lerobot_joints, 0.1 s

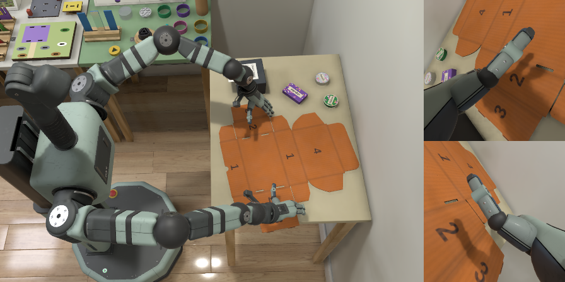R joints 107 13 31 68 10 4 -36, 695 -121 816, 17 5 -98, 94 29 18, 42, tips 98 35 41, 18 89 104, 3 90 105, -11 90 102. L joints 113 28 42 69 49 -22 -49, 590 271 840, -37 3 -93, -92 9 37, 81, tips 103 -20 37, 23 -121 81, 4 -130 85, -15 -122 81. Torso joints 656. Base. Camera 512 -549 2155, -4 47 -88, 100 -1 -5
{"right_j1.pos": 106.8, "right_j2.pos": 12.6, "right_j3.pos": 31.3, "right_j4.pos": 68.5, "right_j5.pos": 10.1, "right_j6.pos": 3.7, "right_j7.pos": -36.2, "right_grip.pos": 52, "right_thumb_x.pos": 97.9, "right_thumb_y.pos": 35.0, "right_thumb_z.pos": 40.6, "right_index_x.pos": 17.8, "right_index_y.pos": 89.0, "right_index_z.pos": 104.3, "right_middle_x.pos": 3.3, "right_middle_y.pos": 89.6, "right_middle_z.pos": 105.3, "right_ring_x.pos": -10.5, "right_ring_y.pos": 89.9, "right_ring_z.pos": 102.2, "left_j1.pos": 113.2, "left_j2.pos": 28.3, "left_j3.pos": 42.3, "left_j4.pos": 69.3, "left_j5.pos": 48.8, "left_j6.pos": -21.9, "left_j7.pos": -49.1, "left_grip.pos": 100, "left_thumb_x.pos": 102.8, "left_thumb_y.pos": -20.5, "left_thumb_z.pos": 36.5, "left_index_x.pos": 22.7, "left_index_y.pos": -120.9, "left_index_z.pos": 81.0, "left_middle_x.pos": 3.8, "left_middle_y.pos": -129.8, "left_middle_z.pos": 84.9, "left_ring_x.pos": -14.8, "left_ring_y.pos": -122.0, "left_ring_z.pos": 81.4, "t1.pos": 656.0, "forward.pos": 0.0, "left.pos": 0.0, "turn_left.pos": 0.0}

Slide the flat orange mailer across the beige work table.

{"right_j1.pos": 104.6, "right_j2.pos": 11.8, "right_j3.pos": 31.1, "right_j4.pos": 66.9, "right_j5.pos": 9.2, "right_j6.pos": 4.5, "right_j7.pos": -36.2, "right_grip.pos": 51, "right_thumb_x.pos": 97.6, "right_thumb_y.pos": 36.1, "right_thumb_z.pos": 40.5, "right_index_x.pos": 17.8, "right_index_y.pos": 89.0, "right_index_z.pos": 104.3, "right_middle_x.pos": 3.3, "right_middle_y.pos": 89.6, "right_middle_z.pos": 105.3, "right_ring_x.pos": -10.6, "right_ring_y.pos": 89.9, "right_ring_z.pos": 102.2, "left_j1.pos": 111.7, "left_j2.pos": 29.0, "left_j3.pos": 42.0, "left_j4.pos": 69.9, "left_j5.pos": 47.2, "left_j6.pos": -20.3, "left_j7.pos": -48.9, "left_grip.pos": 100, "left_thumb_x.pos": 102.8, "left_thumb_y.pos": -20.5, "left_thumb_z.pos": 36.4, "left_index_x.pos": 22.6, "left_index_y.pos": -120.8, "left_index_z.pos": 81.1, "left_middle_x.pos": 3.7, "left_middle_y.pos": -130.1, "left_middle_z.pos": 84.8, "left_ring_x.pos": -14.8, "left_ring_y.pos": -122.0, "left_ring_z.pos": 81.4, "t1.pos": 656.1, "forward.pos": 0.1, "left.pos": -0.3, "turn_left.pos": 0.0}
